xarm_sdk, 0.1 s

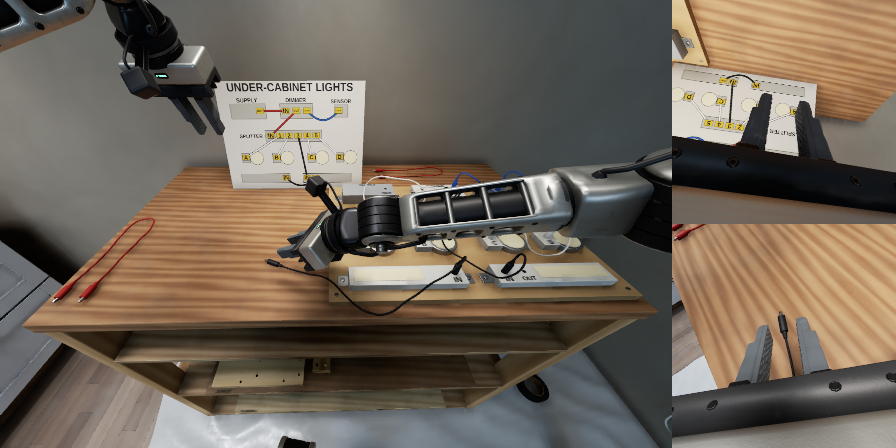R 413 149 74, 22 78 -59, 96 -27 0, 26. L 519 311 262, 40 2 -92, -7 100 -1, 26. Base. Head 8 41. Camera 124 13 399, 75 11 -66, 15 -99 0
right.set_servo_cartesian([412.8, 149.3, 73.5, 179.9, -54.1, 74.5])
right.set_gripper_position(202)
left.set_servo_cartesian([519.1, 311.2, 261.8, -179.6, 23.6, -176.0])
left.set_gripper_position(198)
base.move(0.0, 0.0, 0.0)
head.move(8.5, 41.1)

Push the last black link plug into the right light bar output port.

right.set_servo_cartesian([412.0, 156.1, 47.4, 180.2, -54.7, 75.8])
left.set_servo_cartesian([526.1, 364.4, 261.2, -180.0, 30.6, -181.2])
